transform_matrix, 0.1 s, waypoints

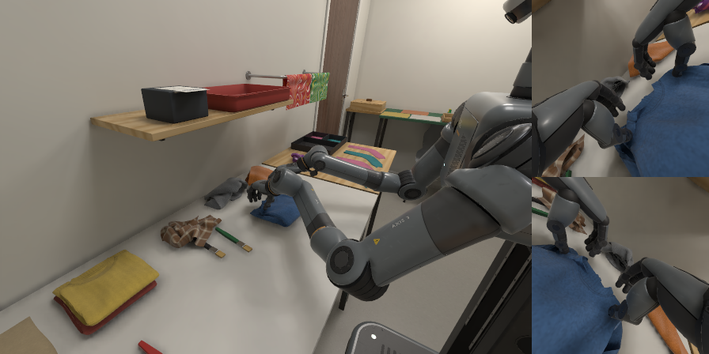R 654 -130 826, 25 9 -96, 89 36 27, 37, tips 17 21 124, 26 75 125, 6 73 125, -15 76 122. L 655 3 826, 25 -10 -96, -89 36 -27, 37, tips 17 -20 124, 26 -74 125, 6 -72 124, -15 -73 122. Base. Camera 232 672 1317, 47 -77 -43, -85 -53 2
right matrix: -0.376 0.891 0.254 0.654 0.927 0.364 0.094 -0.130 -0.009 0.271 -0.963 0.826; gripper: 0.037; thumb: 0.017 0.021 0.124; index: 0.026 0.075 0.125; middle: 0.006 0.073 0.125; ring: -0.015 0.076 0.122
left matrix: -0.377 -0.893 0.248 0.655 -0.926 0.363 -0.100 0.003 -0.001 -0.267 -0.964 0.826; gripper: 0.037; thumb: 0.017 -0.020 0.124; index: 0.026 -0.074 0.125; middle: 0.006 -0.072 0.124; ring: -0.015 -0.073 0.122
base: 0.000 0.000 0.000

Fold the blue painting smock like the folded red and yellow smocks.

right matrix: -0.376 0.891 0.254 0.655 0.927 0.364 0.093 -0.131 -0.009 0.271 -0.963 0.826; gripper: 0.053; thumb: 0.017 0.012 0.124; index: 0.026 0.080 0.124; middle: 0.006 0.081 0.124; ring: -0.016 0.079 0.121
left matrix: -0.377 -0.893 0.244 0.657 -0.926 0.364 -0.099 0.003 -0.001 -0.263 -0.965 0.826; gripper: 0.051; thumb: 0.016 -0.013 0.124; index: 0.027 -0.079 0.124; middle: 0.006 -0.080 0.124; ring: -0.015 -0.078 0.122
